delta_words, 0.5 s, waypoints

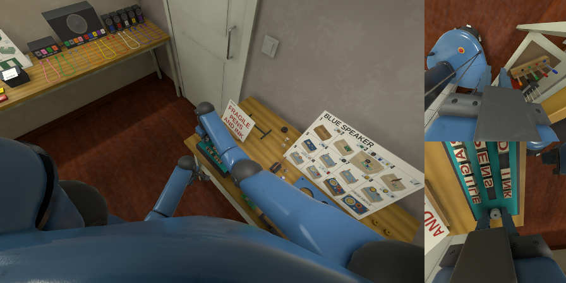R -29 757 464, 0 100 0, -76 0 -65, 29. L -108 889 282, 0 100 0, 51 0 86, 20. Base. Camera 1585, 0 86 51, 100 0 0

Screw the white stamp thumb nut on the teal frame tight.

R right 0 ccw 62 L down 1 B500500500
